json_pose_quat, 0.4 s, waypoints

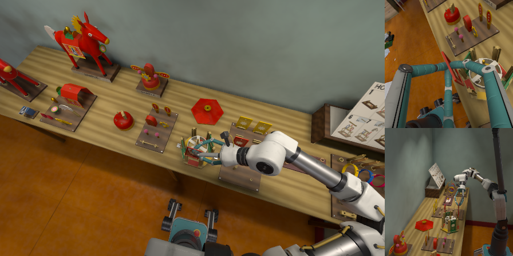R 443 44 256, 10 76 -64, 46 -61 -65, 0, tips 0 -6 198, 7 4 199, -5 1 199. Base. Camera 246 6 935, 40 10 -91, 23 -97 -1
{"arm": {"position": [0.443, 0.044, 0.256], "rotation": [0.400, -0.885, -0.193, -0.144], "gripper": 0.000, "thumb": [0.000, -0.006, 0.198], "index": [0.007, 0.004, 0.199], "middle": [-0.005, 0.001, 0.199]}, "base": [0.000, 0.000, 0.000]}

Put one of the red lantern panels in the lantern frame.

{"arm": {"position": [0.445, 0.042, 0.247], "rotation": [0.394, -0.886, -0.191, -0.152], "gripper": 0.017, "thumb": [0.000, 0.008, 0.192], "index": [-0.016, -0.009, 0.188], "middle": [0.017, -0.009, 0.188]}}
